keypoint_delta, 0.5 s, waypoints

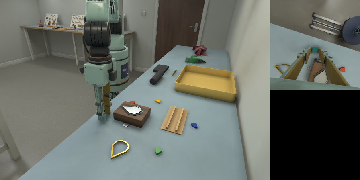R -131 429 606, 0 100 0, 27 0 96, 41. Camera 462, 1 46 89, 100 -2 0

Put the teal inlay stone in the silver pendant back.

R500504500504499513497499486
